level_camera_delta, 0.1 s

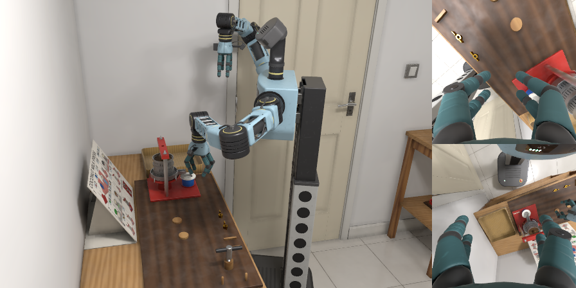R 45 441 1838, 0 100 0, -13 0 -99, 112, tips 19 -66 131, 19 66 131, -19 66 131, -19 -66 131. L -62 771 1488, -1 100 0, -92 -1 40, 39, tips 19 26 131, 19 -29 131, -19 -32 131, -19 30 131. Base. Camera 967, 0 40 92, 100 -1 0

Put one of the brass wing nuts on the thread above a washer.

R500500500 L539557476500470499494t500496500i500505500m500506500r500495500 B500500500
